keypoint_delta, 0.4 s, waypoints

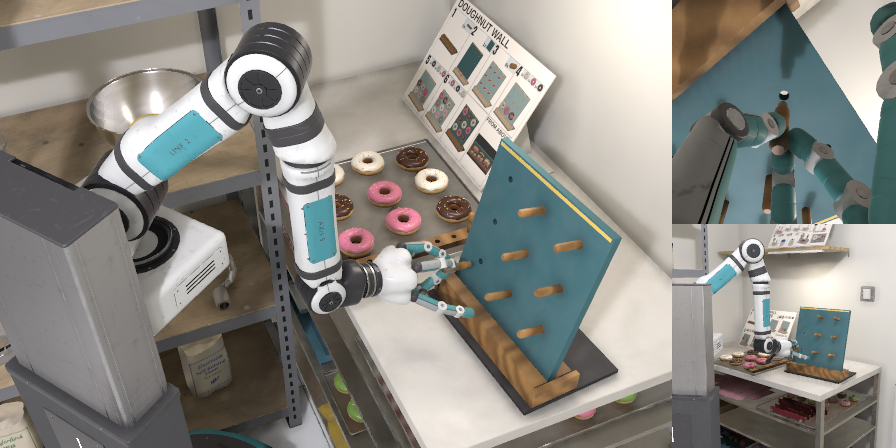R 163 1010 1026, 87 25 42, 24 -97 9, 6, tips 0 -12 145, 89 -29 145, 5 7 146, -8 10 146, -89 -29 145. Base. Camera 1146, -2 66 75, 100 3 0

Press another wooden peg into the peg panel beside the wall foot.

R510507503499507500504481502t500530476i500500500m484477479r518477478l500500500 B500500500
